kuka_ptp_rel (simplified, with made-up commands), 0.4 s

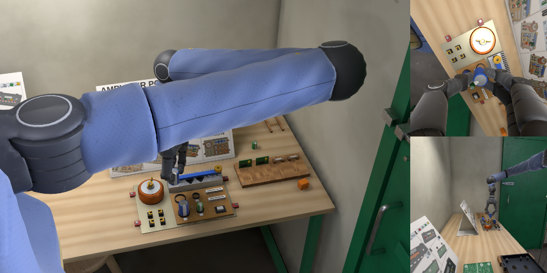R joints 88 84 -110 130 -73 -16 163, 450 -509 135, 2 -1 -100, 87 -50 2, 19, tips 0 -20 176, 15 21 177, -15 21 178. Torso joints 834. Base. Camera -591 -313 1180, 73 -21 -65, -28 -96 -1

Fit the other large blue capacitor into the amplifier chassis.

PTP_REL {A1 -5.02, A2 -1.35, A3 -1.71, A4 -3.86, A5 6.08, A6 -3.06, A7 -0.38}
GRIP(4.0)
